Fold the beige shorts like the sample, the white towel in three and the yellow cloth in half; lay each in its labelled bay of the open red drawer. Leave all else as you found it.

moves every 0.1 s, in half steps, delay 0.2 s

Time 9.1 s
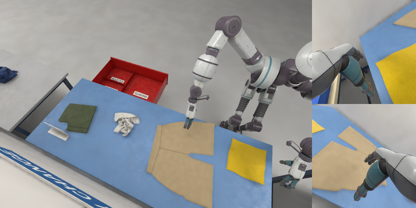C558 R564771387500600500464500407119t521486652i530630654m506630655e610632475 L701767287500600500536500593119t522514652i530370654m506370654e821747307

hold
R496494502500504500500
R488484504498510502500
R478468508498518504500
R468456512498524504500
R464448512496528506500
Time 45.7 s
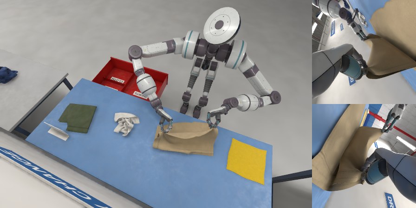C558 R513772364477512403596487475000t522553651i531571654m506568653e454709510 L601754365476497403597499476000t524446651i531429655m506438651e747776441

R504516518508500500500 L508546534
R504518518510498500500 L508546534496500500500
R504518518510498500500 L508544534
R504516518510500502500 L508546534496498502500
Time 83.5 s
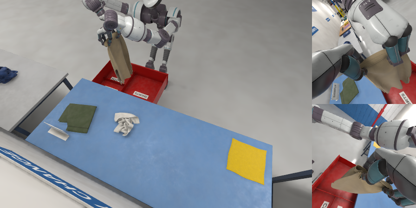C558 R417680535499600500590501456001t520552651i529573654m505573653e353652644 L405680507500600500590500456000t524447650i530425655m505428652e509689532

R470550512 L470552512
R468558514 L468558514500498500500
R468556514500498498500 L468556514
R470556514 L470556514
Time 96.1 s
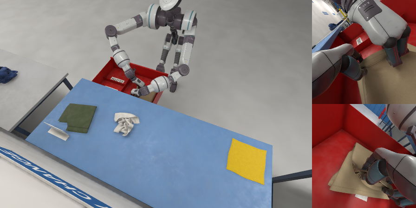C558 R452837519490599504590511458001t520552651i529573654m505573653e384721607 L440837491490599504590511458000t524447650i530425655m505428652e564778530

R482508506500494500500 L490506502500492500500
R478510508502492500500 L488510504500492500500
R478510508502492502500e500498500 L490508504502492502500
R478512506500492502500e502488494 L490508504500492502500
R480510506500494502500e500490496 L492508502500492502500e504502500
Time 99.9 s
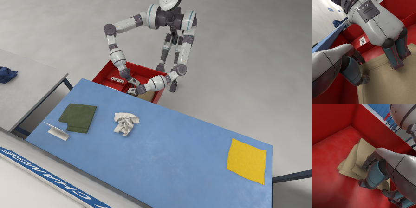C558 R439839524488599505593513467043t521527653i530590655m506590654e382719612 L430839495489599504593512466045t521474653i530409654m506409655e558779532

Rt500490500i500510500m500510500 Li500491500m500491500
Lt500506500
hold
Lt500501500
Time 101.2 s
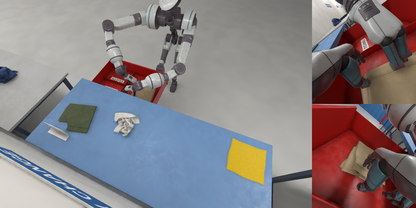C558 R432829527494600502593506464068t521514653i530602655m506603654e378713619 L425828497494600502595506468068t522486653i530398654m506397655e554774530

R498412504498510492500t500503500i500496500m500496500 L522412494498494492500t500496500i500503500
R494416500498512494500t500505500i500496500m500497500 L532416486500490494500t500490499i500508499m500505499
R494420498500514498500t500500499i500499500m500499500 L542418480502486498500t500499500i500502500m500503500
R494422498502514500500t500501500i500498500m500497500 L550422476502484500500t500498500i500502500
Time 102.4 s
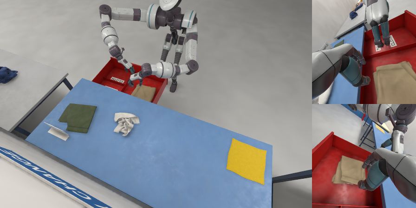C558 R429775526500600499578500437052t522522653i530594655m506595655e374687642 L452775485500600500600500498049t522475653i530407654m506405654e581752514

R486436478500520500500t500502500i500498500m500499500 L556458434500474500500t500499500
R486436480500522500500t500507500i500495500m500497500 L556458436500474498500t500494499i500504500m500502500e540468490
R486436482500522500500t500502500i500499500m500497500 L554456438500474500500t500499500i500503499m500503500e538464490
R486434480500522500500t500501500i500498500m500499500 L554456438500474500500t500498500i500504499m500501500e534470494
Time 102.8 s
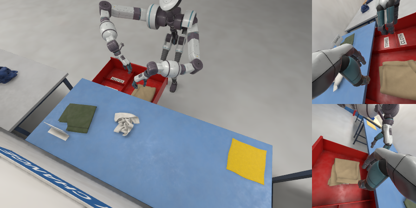C558 R426763522500600500569500428048t522524653i530592655m506594654e375682644 L462768473500600500599500515048t522475653i530407655m506406654e587749513

R486436480500520500500i500501500m500498500 L552458438500476500500t500496500i500504500m500502500e530474496
R488450484500516500500 L544468448500480500500t500502500i500499500m500499500
R492464488500512500500 L532476464498484498500t500502500i500499500m500502500
R496480492 L516488482498492498500i500498500
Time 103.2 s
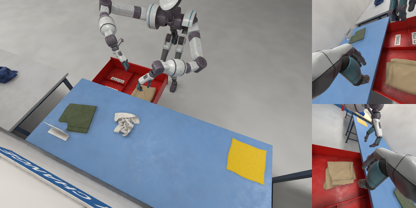C558 R423749518500600500556500417043t522526653i530590654m506591654e377673645 L474758459499600501594501533040t522471653i530412654m506409654e596741511

L504494494
hold
hold
R502516498500508500500
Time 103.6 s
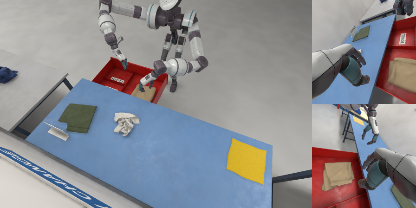C558 R423746517500600500554500416043t522526653i530590654m506590654e377672645 L476756457500600500593500537043t522474653i530410654m506410654e597740511

R506534496500514500500
R510554492500520500500
R512568488500526502500
R514576486498530502500
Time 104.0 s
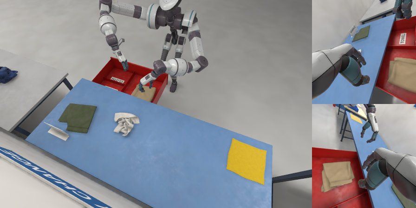C558 R424751517500600500548500412043t522526653i530590654m506590654e378671644 L476756457500600500593500537043t522474653i530410654m506410654e597740511

R514576486498530500500
R514576488498530500500
R514576488500530502500e528476444
R516574488500530502500e516504448
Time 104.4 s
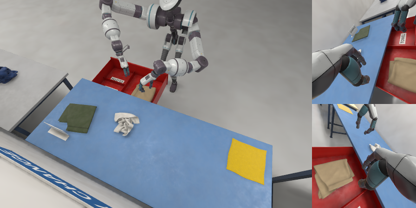C558 R426769514500600500526500403043t522526653i530590654m506590654e384663634 L476756457500600500593500537043t522474653i530410654m506410654e597740511

R514578488498530500500t500499500
R512578486498530500500
R510576484498528502500
R508574480498526502500
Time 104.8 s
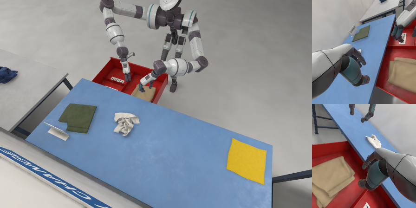C558 R429784511500600501505501400044t522526653i530590654m506590654e385668624 L476756457500600500593500537043t522474653i530410654m506410654e597740511

R508574476498524500500
R506576474498522500500
R506576474498522502500
R506576474498522502500
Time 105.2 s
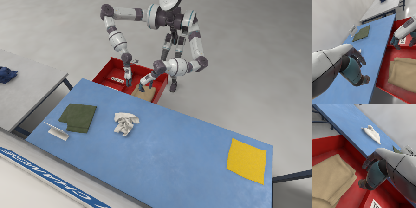C558 R431798507500600500489500401044t522526653i530590654m506590654e384678617 L476756457500600500593500537043t522474653i530410654m506410654e597740511

R504574474498522500500
R504576474500522500500
R504574474500522502500
R504574474498520502500
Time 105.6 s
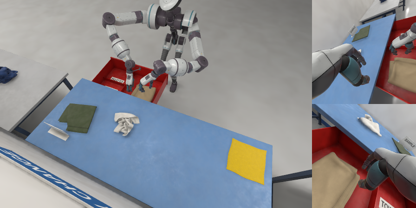C558 R432813502500600500474500403044t522526653i530590654m506590654e386691607 L476756457500600500593500537043t522474653i530410654m506410654e597740511

R502574472498518500500
R498574470498514500500
R494568468
R494556472498504502500
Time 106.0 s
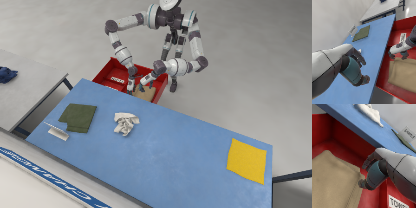C558 R433831495500600501460501408044t522526653i530590654m506590654e391706596 L476756457500600500593500537043t522474653i530410654m506410654e597740511

R496540480
R498520490
R500506498500502500500
hold
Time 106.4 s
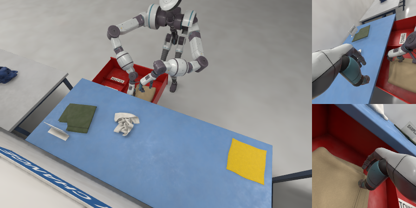C558 R432839491500600500458500409044t522526653i530590654m506590654e394712591 L476756457500600500593500537043t522474653i530410654m506410654e597740511

hold
hold
R500502498
hold
R500502500
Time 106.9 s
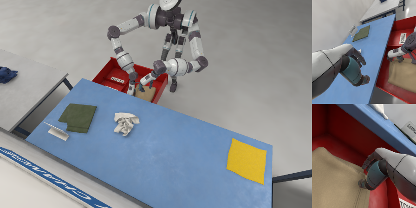C558 R432840491500600500457500410044t522526653i530590654m506590654e395713591 L476756457500600500593500537043t522474653i530410654m506410654e597740511

R500502500
R500504500
R500504500
hold
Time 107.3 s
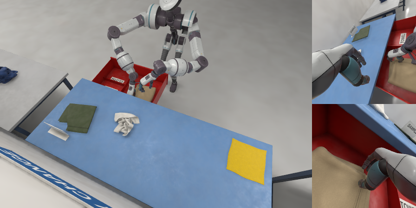C558 R432840491500600500457500410044t522526653i530590654m506590654e395713591 L476756457500600500593500537043t522474653i530410654m506410654e597740511

R500502500
R500502500
R500504500
hold
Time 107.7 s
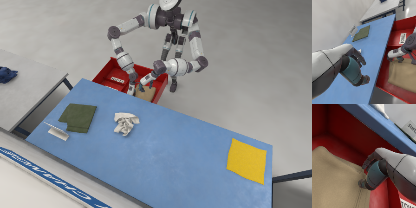C558 R432841491500600500457500410044t522526653i530590654m506590654e395713591 L476756457500600500593500537043t522474653i530410654m506410654e597740511

R500504500
hold
hold
R500502500
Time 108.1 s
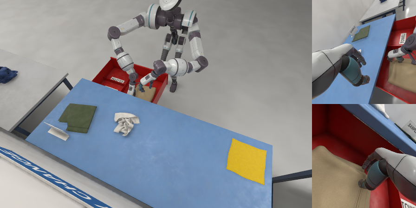C558 R432841491500600500457500410044t522526653i530590654m506590654e395714591 L476756457500600500593500537043t522474653i530410654m506410654e597740511

hold
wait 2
R500502500
R500506500
R500508500
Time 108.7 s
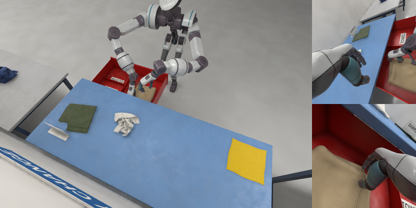C558 R432842491500600500457500410044t522525653i530590654m506590654e395714590 L476756457500600500593500537043t522474653i530410654m506410654e597740511

R500506500
R500504500
hold
R500502500t500501500
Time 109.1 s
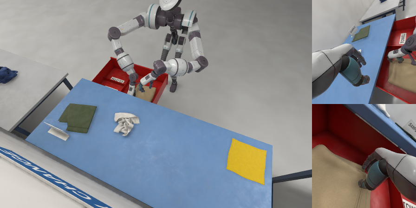C558 R432843491500600500457500410044t522525653i530590654m506590654e395715590 L476756457500600500593500537043t522474653i530410654m506410654e597740511

R500502500
R500504500
hold
R500502500
hold
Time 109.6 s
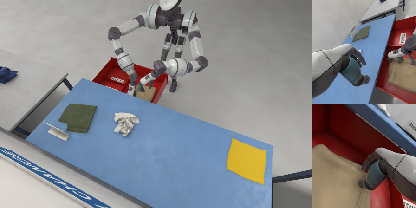C558 R432843491500600500457500410043t522526653i530590654m506590654e396715590 L476756457500600500593500537043t522474653i530410654m506410654e597740511

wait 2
R500502500
R500502502
R500504502t500505500i500497500m500499500
R500502504t500501500i500499500
R502502504t500504500i500496500m500496500
R502500504t500504500i500496500m500496500
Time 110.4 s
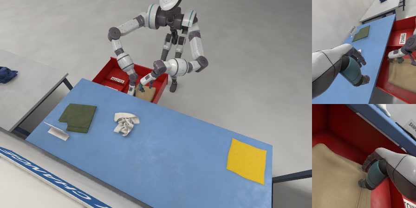C558 R432844491500600500457500410041t522528653i530588654m506590654e395716590 L476756457500600500593500537043t522474653i530410654m506410654e597740511

R502502504i500496500m500496500
R502500504t500504500i500495500m500496500
R502502504t500504500i500496500m500496500
R502502504i500495500m500496500
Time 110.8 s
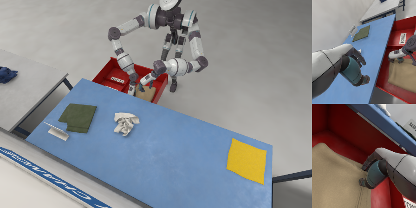C558 R432844492500600500457500410032t522532653i530584654m506585654e395716591 L476756457500600500593500537043t522474653i530410654m506410654e597740511

R502502504t500504500i500496500m500496500
Rt500504500i500495500m500496500
R500502504t500504500m500496500
R502502504t500504500i500495500m500496500
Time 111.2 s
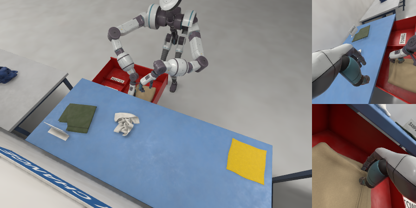C558 R433844493500600500457500410024t521535653i530579655m506581654e395716591 L476756457500600500593500537043t522474653i530410654m506410654e597740511

R502502504t500505500m500495500
R502502504t500505500i500495500m500495500
R500502506t500505500i500496500m500495500
R502502504t500505500i500495500m500495500
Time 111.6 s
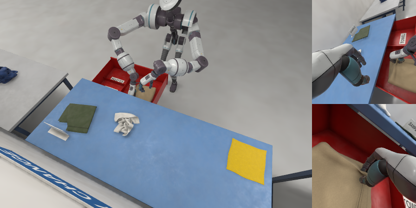C558 R433844494500600500457500410015t521539653i530574655m506576654e395716591 L476756457500600500593500537043t522474653i530410654m506410654e597740511

R502502504t500506500i500494500m500495500
Rt500506500i500494500m500495500
Rt500507499i500493499m500494499
Rt500508499i500492499m500493499
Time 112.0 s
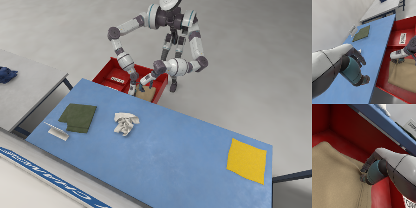C558 R433844495500600500457500410006t522544654i530569655m506571655e394716592 L476756457500600500593500537043t522474653i530410654m506410654e597740511

Rt500503499m500493499
Rt500505499i500495499m500497499
Rt501517495i499488496m501494497
Rt502528490i499483493m501491495
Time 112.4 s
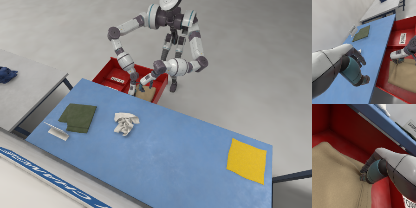C558 R433844494500600500457500410003t521543655i530565656m505567656e394716592 L476756457500600500593500537043t522474653i530410654m506410654e597740511

Rt503534487i499479491m501489494
hold
hold
hold
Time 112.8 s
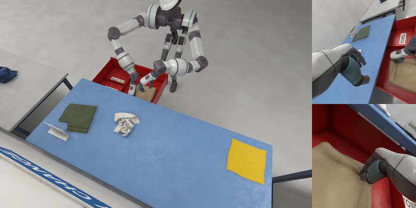C558 R433844495500600500457500410000t518546654i525566655m506566655e394716592 L476756457500600500593500537043t522474653i530410654m506410654e597740511

hold
R498494502496498502500
R498488502490496504500
R498484502488496504500
R498482502488496504500
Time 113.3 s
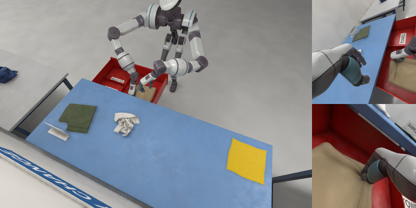C558 R433843495499600498458498409000t518546654i525566655m506566655e394716592 L476756457500600500593500537043t522474653i530410654m506410654e597740511

R500480500488496506500
R500482500488496506500
R500490500
hold
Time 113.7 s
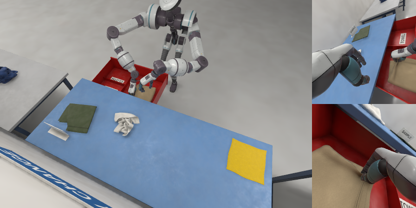C558 R433839494495599489462487409000t518546654i525566655m506566655e390717597 L476756457500600500593500537043t522474653i530410654m506410654e597740511

hold
R500500500
R500500500498500500500
R498498498496498500500 L500500500
R496498496494496502500
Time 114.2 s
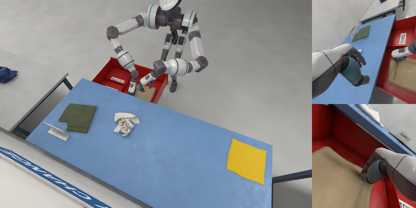C558 R433838494494599487462486409000t518546654i525566655m506566655e390717598 L476756457500600500593500537043t522474653i530410654m506410654e597740511

R494498492490496504500
R492498492486494506500
R490496490484492506500
R490494490482492504500
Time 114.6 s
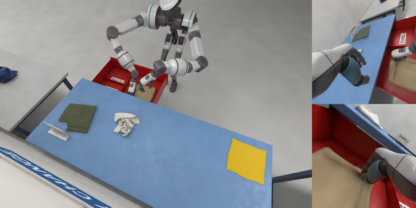C558 R432838493493598482464481409000t518546654i525566655m506566655e389719600 L476756457500600500593500537043t522474653i530410654m506410654e597740511

R492496490484494504500
R490498490484494504500
R490496488484492506500
R490500490484492506500
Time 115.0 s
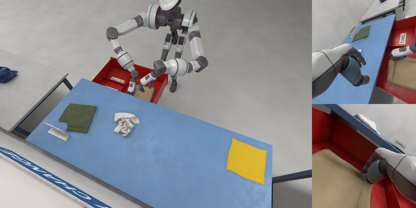C558 R430836490491595471470469410000t518546654i525566655m506566655e387724603 L476756457500600500593500537043t522474653i530410654m506410654e597740511

R490500488482494504500e496522512
R488504488482494504500e498518508
R488506484482492504500e502514500
R488508484484492504500e504518498
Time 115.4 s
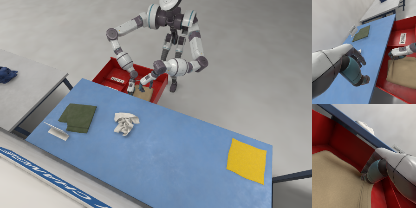C558 R428836488489591461475459412000t518546654i525566655m506566655e386727605 L476756457500600500593500537043t522474653i530410654m506410654e597740511

R488508484484492504500e504522500
R488510484484494504500e504522500
R488514484486494502500e508518492
R490516484488494502500e512512484
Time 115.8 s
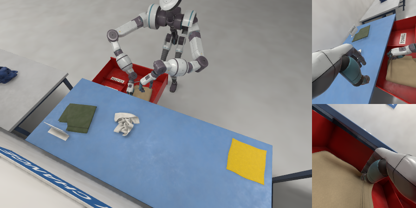C558 R426837484489586450481449416000t518546654i525566655m506566655e386730606 L476756457500600500593500537043t522474653i530410654m506410654e597740511

R492514488490494502500e512506482
R496512492492496502500e510504486
Re506504492
hold
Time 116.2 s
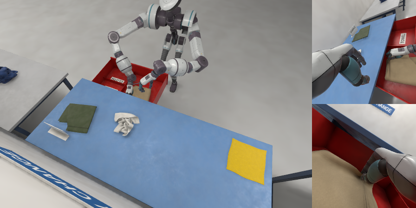C558 R424840481490580442486441421000t518546654i525566655m506566655e389733602 L476756457500600500593500537043t522474653i530410654m506410654e597740511

hold
R500500498t506530488
Rt505524491i504482493m501493496
R498500496t504510496i504495497m500500498
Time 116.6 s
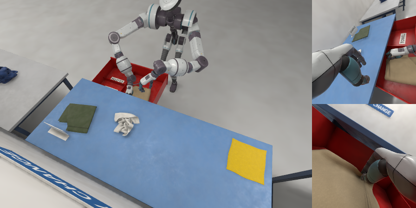C558 R424841480490580441486440421000t518546654i525566656m506566655e389733602 L476756457500600500593500537043t522474653i530410654m506410654e597740511

Rt502504499i503501499m500500499
Rt502499499i500505499m500504500
R500500498t502500500i500502499m500502500
R500498496t502497500i500505499m500505500
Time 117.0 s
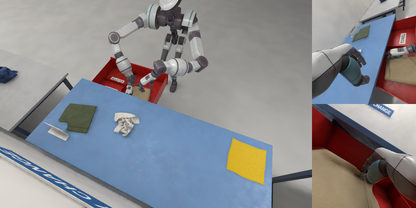C558 R423841480490580441486440421001t520547653i530568655m506568654e389733602 L476756457500600500593500537043t522474653i530410654m506410654e597740511

Rt501498500m500503500
R500498496t501495500i500506500m500505500
Rt500498500i500501500m500501500
R500500498t499495500i500503501m500503500
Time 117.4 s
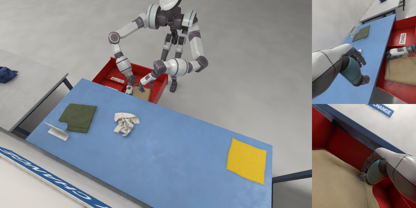C558 R423840479490580441486440421009t522544653i530573654m506573655e389733601 L476756457500600500593500537043t522474653i530410654m506410654e597740511

R498500498t499498500i500501500m500501500
Rt499495500i500505500m500505500
R500498498t500493500i500507500m500507500
Rt500492500i500508500m500509500
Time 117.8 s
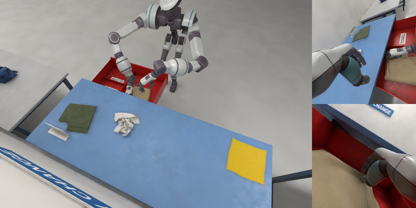C558 R423840478490580441486440421017t521539653i530576654m506576655e390733601 L476756457500600500593500537043t522474653i530410654m506410654e597740511

Ri500506500m500506500
Rt500496500
hold
Rt500498500
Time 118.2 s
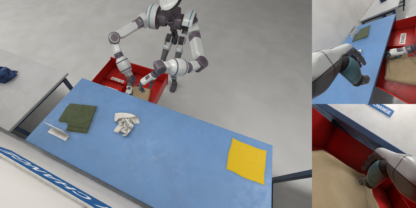C558 R423840478490580441486440421032t521533653i530585654m506585654e390733601 L476756457500600500593500537043t522474653i530410654m506410654e597740511

R502490508502500500500t500498500
R502476516504500500500t500497500
R504460528508498498500
R508452538512498498500t500499500i500501500m500501500
R508450546514498498500
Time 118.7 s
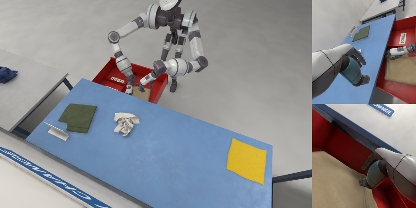C558 R423838480490581442486441421034t521531653i530585654m506585654e388731602 L476756457500600500593500537043t522474653i530410654m506410654e597740511

R508450548516498498500m500501500e478430528
R506448544518496496500e482424526
R506446540518494498500i500501500m500501500e484420528
R502442536518492498500e490418524
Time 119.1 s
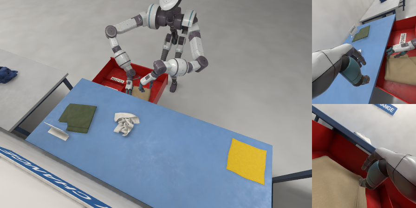C558 R425828489492586449487448416036t521530653i530586654m506586655e383718608 L476756457500600500593500537043t522474653i530410654m506410654e597740511

R502440532520488498500
R500436528520488498500
R500434528520488498500t500499500
R500436528520488498500
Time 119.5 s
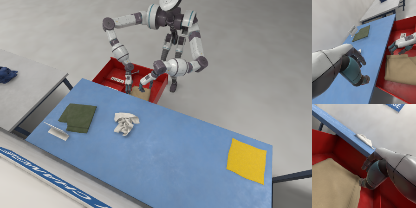C558 R426817497496591459491459409037t521530653i530587654m506587655e381702614 L476757457500600500593500537043t522474653i530410654m506410654e597741511

R500436528520486500500i500501500m500501500
R500436526520486500500
R500434526518488500500e538386502
R498432520516486500500
